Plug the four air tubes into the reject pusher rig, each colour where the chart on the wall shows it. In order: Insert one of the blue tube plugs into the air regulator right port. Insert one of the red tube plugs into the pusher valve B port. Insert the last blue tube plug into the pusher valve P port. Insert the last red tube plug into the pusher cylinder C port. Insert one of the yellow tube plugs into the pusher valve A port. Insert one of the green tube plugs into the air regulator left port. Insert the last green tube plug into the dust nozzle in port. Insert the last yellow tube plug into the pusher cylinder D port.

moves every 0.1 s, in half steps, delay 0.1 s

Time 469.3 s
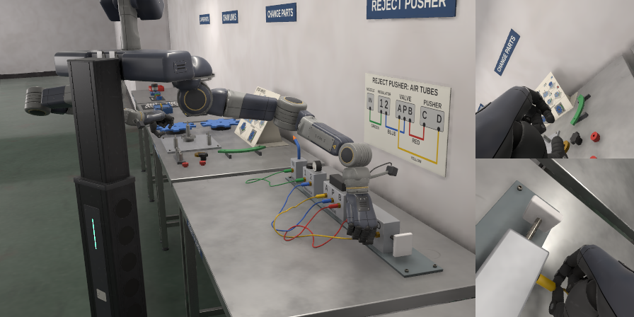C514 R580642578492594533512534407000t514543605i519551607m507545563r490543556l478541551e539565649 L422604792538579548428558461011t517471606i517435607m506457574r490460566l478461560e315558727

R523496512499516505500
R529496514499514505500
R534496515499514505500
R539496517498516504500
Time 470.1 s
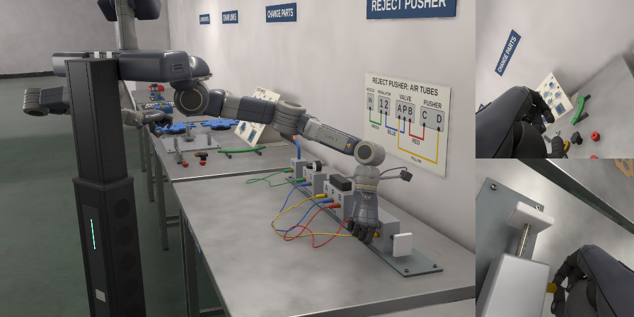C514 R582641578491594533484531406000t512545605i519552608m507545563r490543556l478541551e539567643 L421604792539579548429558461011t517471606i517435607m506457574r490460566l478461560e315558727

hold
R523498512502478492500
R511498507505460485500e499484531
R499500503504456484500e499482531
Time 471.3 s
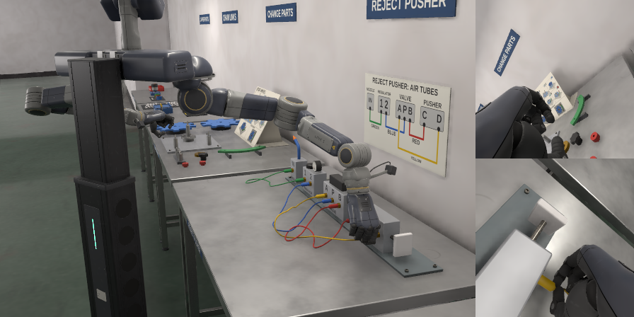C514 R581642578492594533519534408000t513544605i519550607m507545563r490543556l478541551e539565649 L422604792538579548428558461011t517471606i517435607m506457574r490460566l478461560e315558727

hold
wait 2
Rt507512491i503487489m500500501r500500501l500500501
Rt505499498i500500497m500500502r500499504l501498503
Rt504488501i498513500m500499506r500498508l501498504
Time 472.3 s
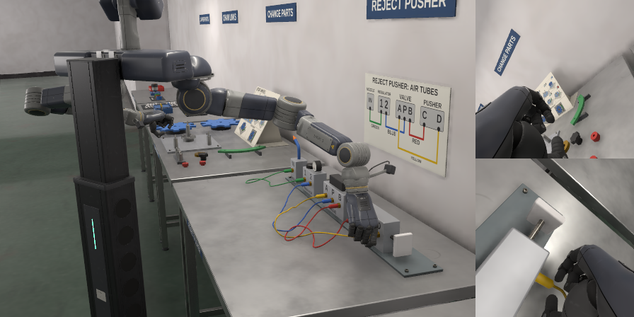C514 R580641578492594533519534408013t518527607i517566608m506544573r490541563l479539559e539565649 L422604792539579547428558461011t517471606i517435607m506457574r490460566l478461560e315558727

Rt499502499r500500502
Rr500500502
Rt500501500i500499500
hold
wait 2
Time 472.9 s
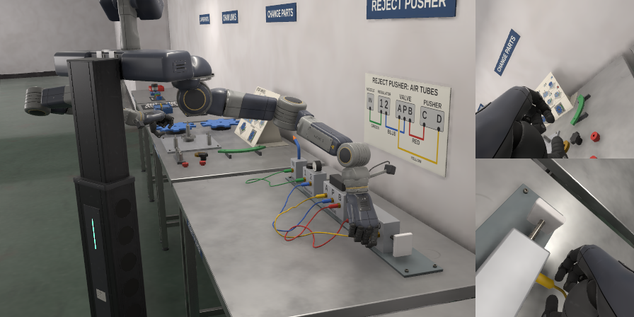C514 R581641578492594533519534408011t517529607i518566608m506543574r490541566l479539559e539565649 L422604792539579547428558461011t517471606i517435607m506457574r490460566l478461560e315558727

hold
R500500500
R501500502
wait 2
R488482491501496497500t500497500i500503500
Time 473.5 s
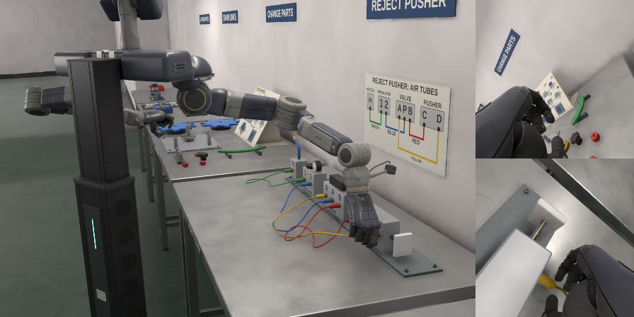C514 R581642578492594533519534408011t517529607i518566608m506543574r490541566l479539559e539565649 L422604792539579547428558461011t517471606i517435607m506457574r490460566l478461560e315558727

R478468485503488494500t499495500i499504500
R478464490506470483500
R476468495506452471500
R476470502505442465500t500499500i500501500e505478493
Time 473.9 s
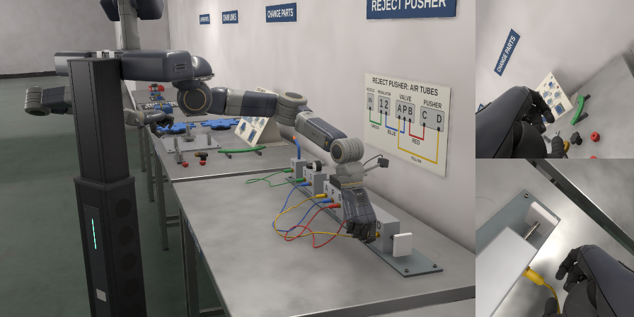C514 R578636576494594534532534412017t517525607i517569608m506544574r490541566l479539559e540560650 L422604792538579547428558461011t517471606i517435607m506457574r490460566l478461560e315558727

R476472511506438462500e504490484
R477472520503436461500
R476472527502436460500
R476476535500438461500
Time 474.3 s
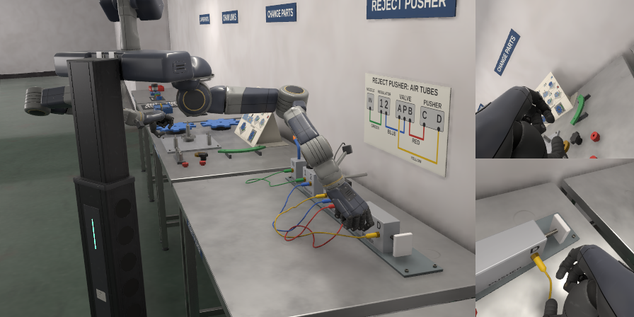C514 R573630579504593537575522438018t517524607i517570608m506544574r490541566l479539559e541556647 L422604792539579547428558461011t517471606i517435607m506457574r490460566l478461560e315558727

R476478542499438462500e502506471
R474478552498440460500e501504474
R474478559496444461500e501500481
R473478566495446464500e499504491
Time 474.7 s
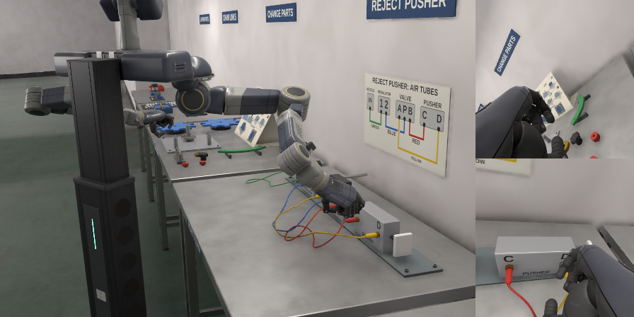C514 R568624591516590540598490485018t517524607i517570608m506544574r490541566l479539559e541557641 L422604792539579547428558461011t517471606i517435607m506457574r490460566l478461560e315558727

R473478573495448464500e499508505
R472480580494450466500
R473480585493452467500e497502527
R474480591493454467500e503458517
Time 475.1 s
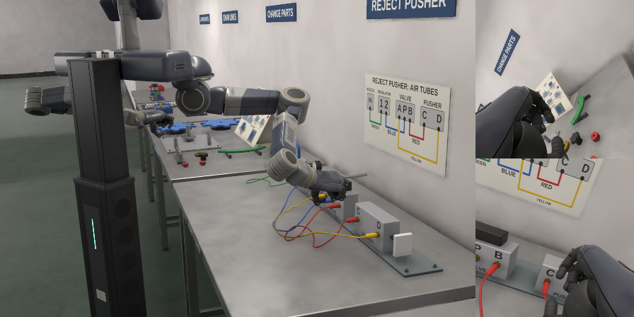C514 R563620605523588542592467519018t517524607i517570608m506544574r490541566l479539559e541558643 L422604792538579547428558461011t517471606i517435607m506457574r490460566l478461560e315558727

R472478597492458470500e505420513
R473478601491462473500e499416519
R472478608492462474500e492434534
R472478613493464476500e486446556
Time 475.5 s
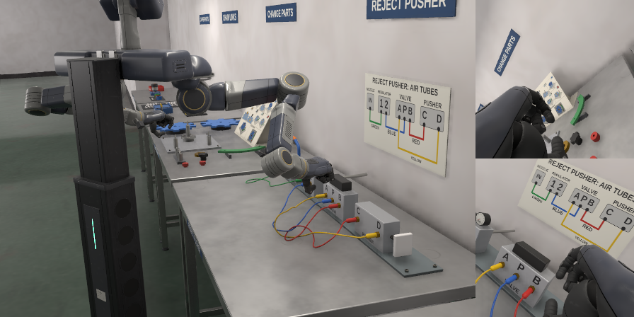C514 R558614630531584544568448551018t517524607i517570608m506544574r490541566l479539559e541542650 L422604792538579547428558461011t517471606i517435607m506457574r490460566l478461560e315558727

R474480616492468477500e477456573
R474480619491472480500e465466584
R472480620492474482500e455468590
R474480619494476481500e447460593
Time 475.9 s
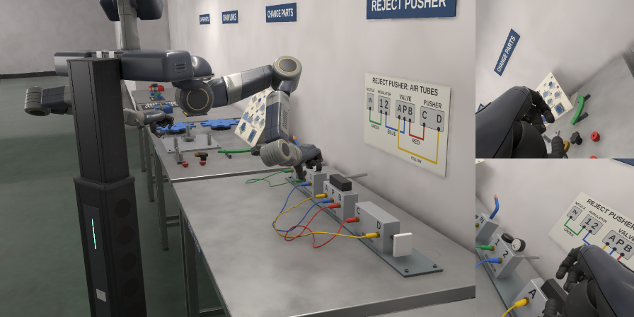C514 R553610653535582546548443567018t517524607i517570608m506544574r490541566l479539559e536535663 L422604792538579547428558461011t517471606i517435607m506457574r490460566l478461560e315558727

R474480616496480484500
R476482603496484489500e425476591
R482486589497488490500e416500594
R487488570498492492500e422508577
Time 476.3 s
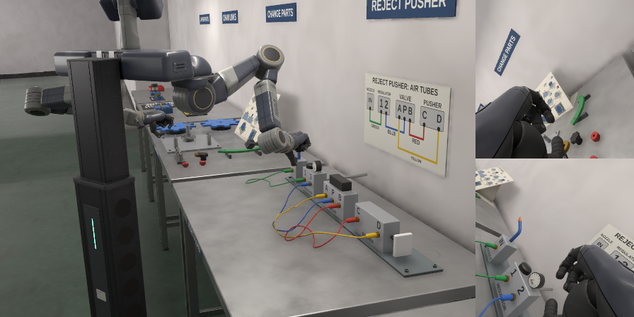C514 R548606678537580547530442576018t517524607i517570608m506544574r490541566l479539559e522528684 L422604792538579547428558461011t517471606i517435607m506457574r490460566l478461560e315558727

R489492550499494494500e440504553
R495496524e470502524
R499498503e491502508
R501500495500500500500e498500501
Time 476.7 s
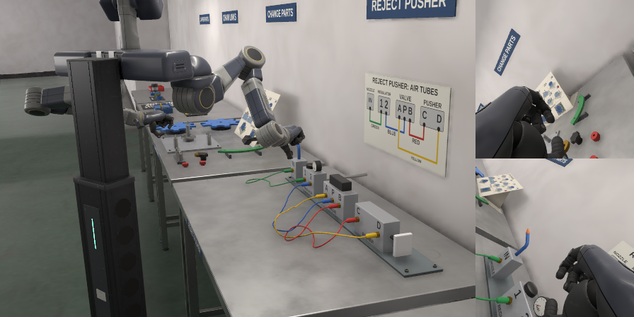C514 R546604691539579548523442578018t517524607i517570608m506544574r490541566l479539559e509529696 L422605792539579547428558461011t517471606i517435607m506457574r490460566l478461560e315558727

hold
hold
R499498498
hold
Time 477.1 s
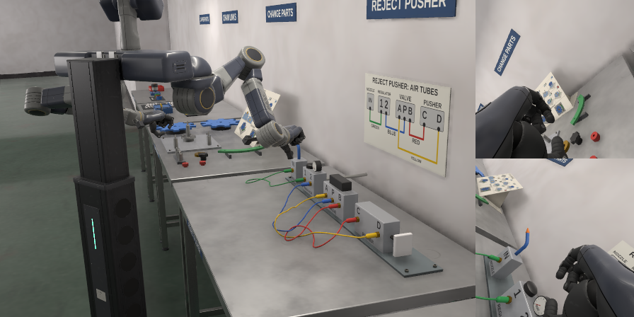C514 R546604690539579547523442578018t517524607i517570608m506544574r490541566l479539559e509529696 L422604792539579547428558461011t517471606i517435607m506457574r490460566l478461560e315558727

hold
hold
hold
hold
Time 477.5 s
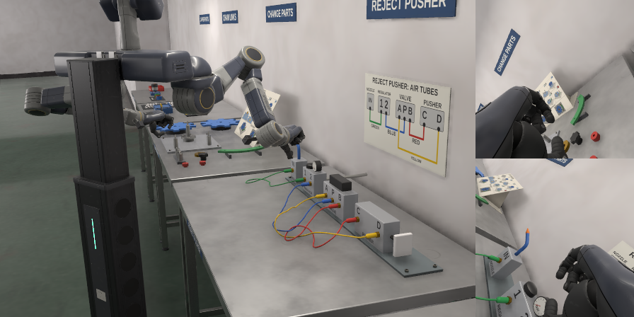C514 R546604690539579547523442578018t517524607i517570608m506544574r490541566l479539559e509529696 L422604792539579547428558461011t517471606i517435607m506457574r490460566l478461560e315558727

hold
hold
hold
hold
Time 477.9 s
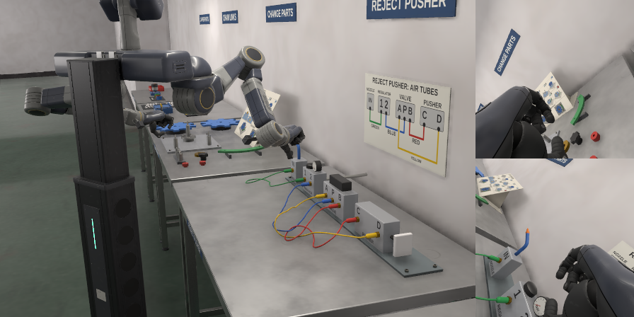C514 R546604690539579547523442578018t517524607i517570608m506544574r490541566l479539559e509529696 L422604792539579547428558461011t517471606i517435607m506457574r490460566l478461560e315558727

done
